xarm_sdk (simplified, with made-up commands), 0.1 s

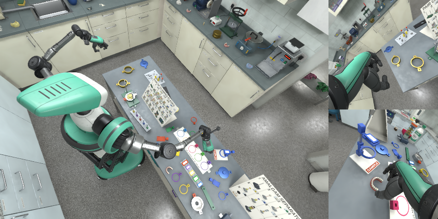R 424 -707 49, 17 -13 -98, -61 -80 0, 41, tips 15 8 125, 15 85 126, 6 44 75, -10 40 66, -21 39 60. L 466 399 324, 0 0 -100, -92 39 0, 18, tips 17 -24 106, 17 -70 107, 6 -44 74, -10 -40 66, -21 -39 59. Base. Camera -76 -483 1214, 42 19 -88, 58 -81 10
right.set_servo_cartesian([424.2, -706.9, 49.0, -179.8, -12.2, -37.3])
right.set_gripper_position(364)
right.move_thumb(15.4, 8.3, 124.6)
right.move_index(14.8, 85.3, 125.7)
right.move_middle(6.0, 43.6, 74.5)
right.move_ring(-9.9, 40.0, 66.3)
right.move_little(-21.4, 39.2, 59.6)
left.set_servo_cartesian([466.3, 398.9, 323.8, -179.7, -0.1, -113.1])
left.set_gripper_position(157)
left.move_thumb(16.6, -24.0, 106.2)
left.move_index(16.9, -69.9, 107.2)
left.move_middle(6.4, -43.7, 74.2)
left.move_ring(-9.9, -40.3, 65.7)
left.move_little(-21.2, -38.5, 59.5)
base.move(0.0, 0.0, 0.0)

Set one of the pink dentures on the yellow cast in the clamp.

right.set_servo_cartesian([425.0, -707.0, 44.9, -179.8, -12.2, -37.4])
right.set_gripper_position(366)
right.move_thumb(15.4, 8.2, 124.5)
right.move_index(14.4, 85.4, 125.6)
right.move_middle(6.0, 42.8, 74.6)
right.move_ring(-10.7, 40.1, 66.3)
right.move_little(-21.0, 39.4, 60.1)
left.set_servo_cartesian([466.5, 398.9, 323.7, -179.7, -0.1, -113.1])
left.set_gripper_position(159)
left.move_index(16.8, -69.9, 107.1)
left.move_middle(6.4, -43.7, 74.3)
left.move_ring(-10.1, -40.2, 65.5)
left.move_little(-20.8, -38.6, 59.5)
base.move(0.0, -0.1, 0.0)
